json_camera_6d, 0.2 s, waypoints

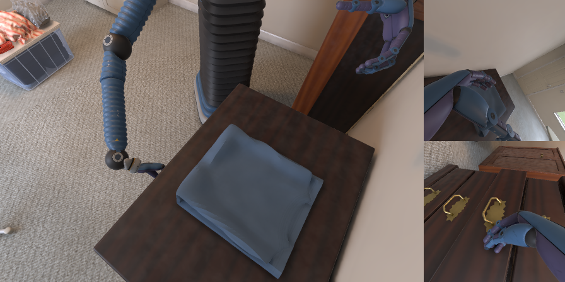R -200 206 945, 45 87 19, 82 -49 30, 0, tips 15 39 143, 24 47 143, 5 47 143, -10 42 135. L 297 -222 456, -94 35 -7, -35 -93 9, 116, tips 15 27 139, 23 -111 142, 6 -111 142, -11 -112 137. Camera 1007, 1 -52 -85
{"right": {"position": [-0.200, 0.206, 0.945], "rotation": [-0.358, -0.020, 0.934, 0.818, -0.489, 0.303], "gripper": 0.000, "thumb": [0.015, 0.039, 0.143], "index": [0.024, 0.047, 0.143], "middle": [0.005, 0.047, 0.143], "ring": [-0.010, 0.042, 0.135]}, "left": {"position": [0.297, -0.222, 0.456], "rotation": [0.037, -0.109, -0.993, -0.351, -0.932, 0.089], "gripper": 0.116, "thumb": [0.015, 0.027, 0.139], "index": [0.023, -0.111, 0.142], "middle": [0.006, -0.111, 0.142], "ring": [-0.011, -0.112, 0.137]}}

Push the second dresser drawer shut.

{"right": {"position": [-0.182, 0.217, 0.938], "rotation": [-0.359, -0.024, 0.933, 0.821, -0.484, 0.303], "gripper": 0.000, "thumb": [0.014, 0.039, 0.142], "index": [0.023, 0.046, 0.142], "middle": [0.005, 0.045, 0.142], "ring": [-0.011, 0.046, 0.138]}, "left": {"position": [0.297, -0.222, 0.456], "rotation": [0.037, -0.109, -0.993, -0.351, -0.932, 0.089], "gripper": 0.116, "thumb": [0.015, 0.027, 0.139], "index": [0.023, -0.111, 0.142], "middle": [0.006, -0.111, 0.142], "ring": [-0.011, -0.111, 0.137]}}
